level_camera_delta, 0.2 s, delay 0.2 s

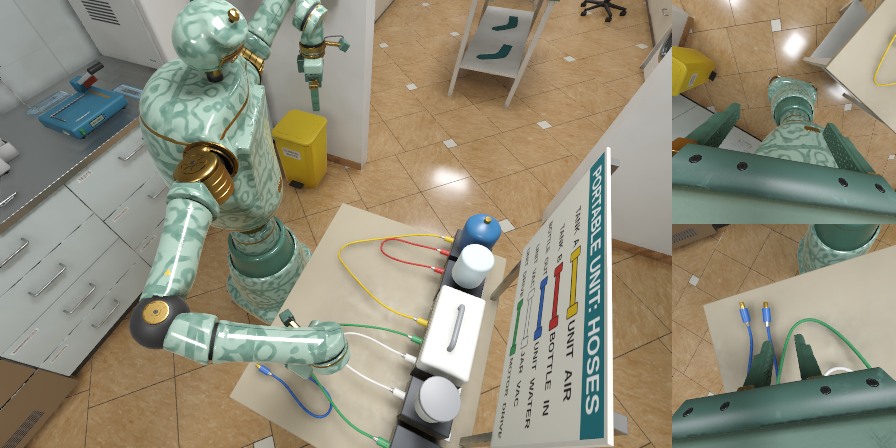R -119 801 209, -38 90 22, 48 -1 88, 29. L -78 561 880, 0 100 0, -1 0 -100, 110. Base. Camera 898, -3 81 58, 100 4 0

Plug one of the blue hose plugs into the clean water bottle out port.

R439525455506501512500 B500500500
